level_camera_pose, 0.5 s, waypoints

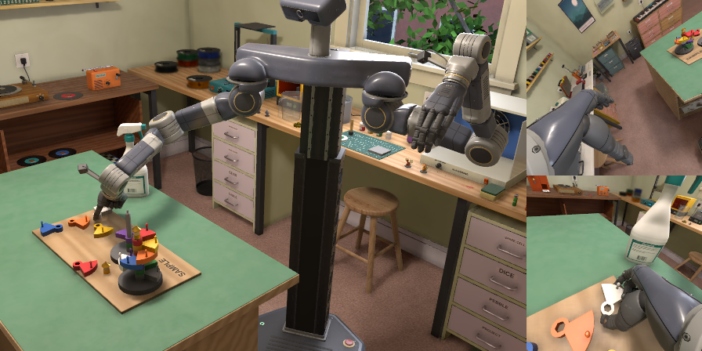R -505 856 1544, -45 89 6, 14 0 99, 39, tips 15 10 124, 15 84 125, 6 43 71, -10 40 63, -21 39 57. L 402 448 1196, -6 100 0, 63 4 77, 96, tips 15 12 123, 21 -106 124, 4 -106 125, -13 -107 122, -28 -104 102. Base. Camera 885, 1 42 91, 100 -3 0
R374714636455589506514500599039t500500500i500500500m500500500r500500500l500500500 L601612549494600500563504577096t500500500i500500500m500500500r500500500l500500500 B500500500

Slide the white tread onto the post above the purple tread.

R377699630455589498496500600024t500513499i500488499m500500495r500500495l500501496
